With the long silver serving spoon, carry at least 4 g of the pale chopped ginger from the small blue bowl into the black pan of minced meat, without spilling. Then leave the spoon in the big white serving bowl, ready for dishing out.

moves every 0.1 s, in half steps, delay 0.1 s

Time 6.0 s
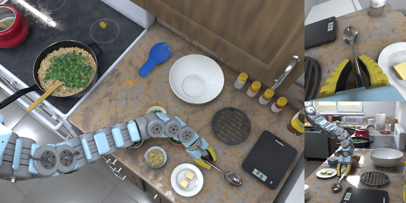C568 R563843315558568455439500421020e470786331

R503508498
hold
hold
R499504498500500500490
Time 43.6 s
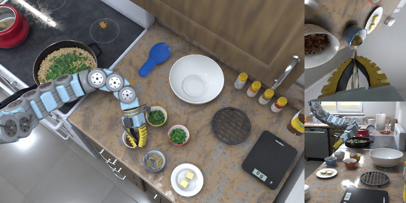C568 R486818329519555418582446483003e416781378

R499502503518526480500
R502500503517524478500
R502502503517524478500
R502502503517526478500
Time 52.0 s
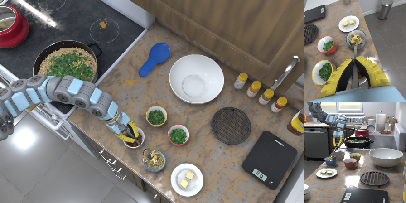C568 R480818337553575461440501420003e391777375

R490512511480502482500
R492510507484500484500
R495508508488498488500
hold
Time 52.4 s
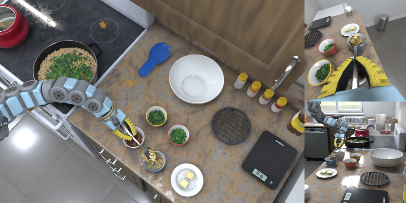C568 R478821340562562452440498420003e382785374

hold
hold
hold
hold
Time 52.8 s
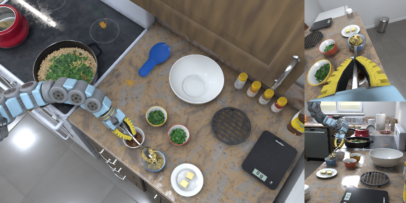C568 R478821340563561451440498420003e380787373

R500500500498502497500
R498502501495502496500
R499504503491502493500
R500506504488504488500
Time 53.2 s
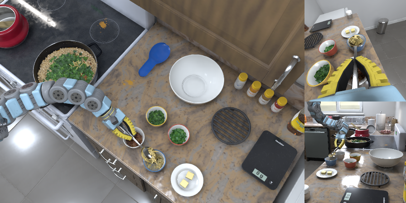C568 R478821340563558449439497421003e380788373

R501508506484506484500
R502508511481506481500
R503502512481506481500
R499500517482506485500
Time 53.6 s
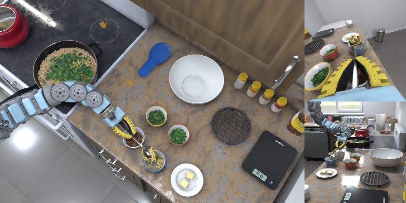C568 R478823342567543439435495424003e378797369

R494492529483502487500
R487486545488496491500
R477478563492490495500e476500514
R471472580496486498500e467492520
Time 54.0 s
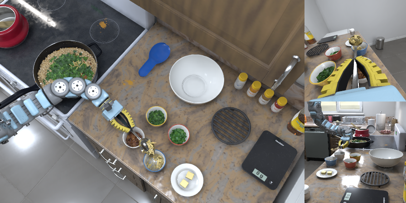C568 R476821350571530436434493425003e378802369

R462470588497482499500e456486524
R459470590500480500500e449482524
R450472588500480500500
R445472587500478500500
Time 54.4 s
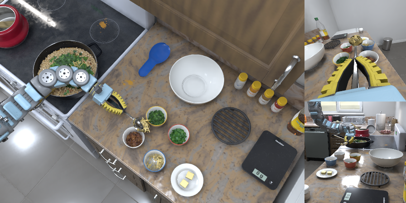C568 R467814369579529446446492416003e368798374

R439476586498478501500
R437478582497478499500
R434480580499478498500
R427482577500478500500e441486496
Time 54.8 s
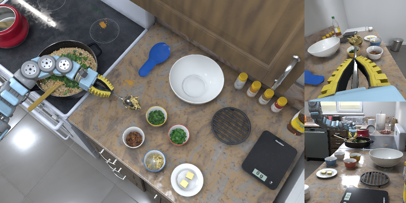C568 R453809387587530460460491409003e355793377

R425484573498476501500
R420486569498476501500
R414490563500478500500
R412490560500478500500
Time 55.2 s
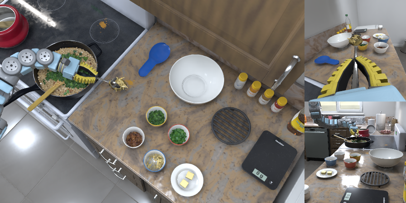C568 R436805403592531475477491403003e341789376

R409494555500476500500
R406496550500476500500e444492469
R402500543497476499500e448498464
R402502538497476499500
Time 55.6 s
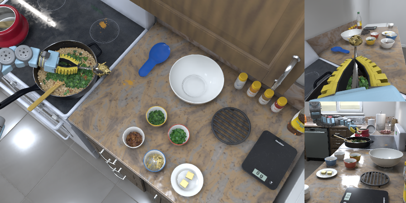C568 R415804415595531492495491401003e327786371

R399504533500476500500
R399506526500476500500
R399510519498476501500
R402512512497478502500
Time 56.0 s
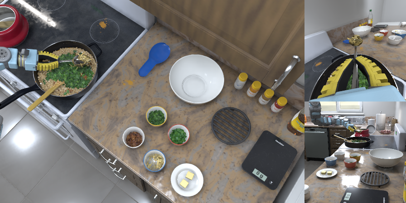C568 R393805422594531510514490401003e316784362

R418512503490478503500
R436512494483480503500e477494458
R458510485475482506500e488500465
R481506481467482508500e495494477
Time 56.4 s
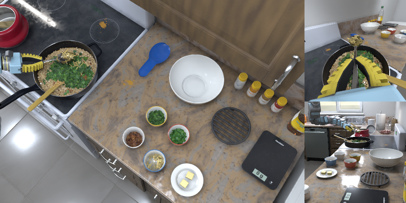C568 R375807422591536522530481406003e308781352

R501504474459484509500e498484485
R509502472452484506500e502488492
R515500470447482501500e507498496
R513498471442476497500e506498494
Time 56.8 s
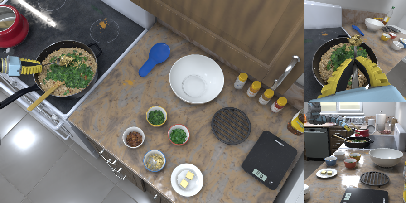C568 R376808416585548520544455422003e308778347

R514494473438470491500e507504489
R513490476435466485500e505504485
R515486479435462481500e507510484
R516482484431460479500e504504484
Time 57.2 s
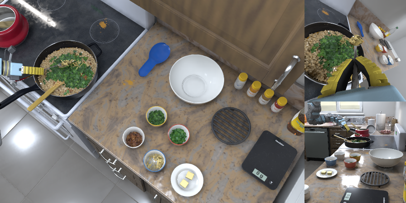C568 R379807410585551516553423463003e309778345

R515478486430460477500e500498488
R514476492431462479500e502500492
R514476496429464480500e503502501
R513474502428464478500e499498503
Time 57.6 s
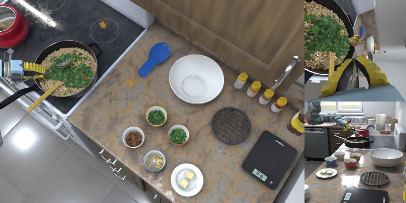C568 R382802408587546517542412523003e309778342

R510476508428464478500e501502506
R509476511428464478500e501500509
R507476515428466478500e498496513
R504480519427466479500e499500517
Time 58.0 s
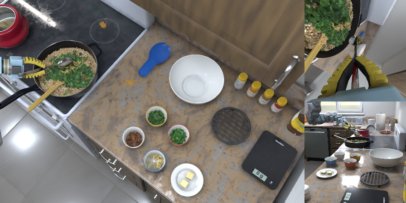C568 R385796409590541517515435575003e309778344

R502484522429468480500e496498521
R498486524432470480500e501506521
R497488523440476482500e502506520
R500490519454480486500e499498517
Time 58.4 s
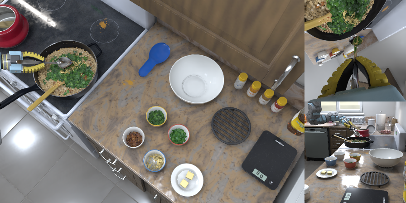C568 R384793414592536518488482598003e309778348

R499494514469486491500
R498498508481492495500
R498498504491496496500
hold
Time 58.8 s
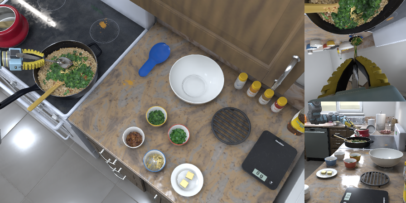C568 R384792417592534518479505598003e308777351

hold
hold
hold
hold
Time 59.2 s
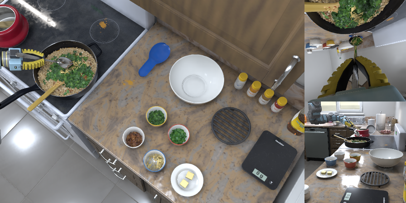C568 R384792417592534518479505598003e308777351

hold
hold
hold
hold
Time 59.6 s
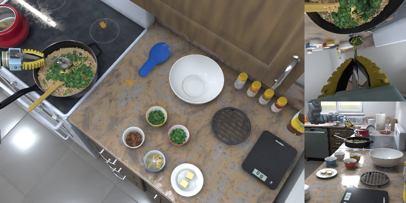C568 R384792417592534518479505598003e308777351

hold
hold
hold
hold
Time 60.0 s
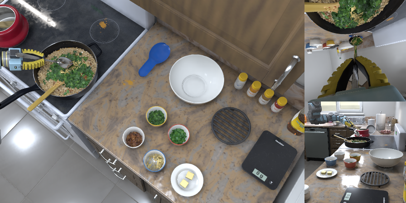C568 R384792417592534518479505598003e308777351

R502500499508504502500
R504500495518508506500
R507498489531516509500
R510496485547524512500
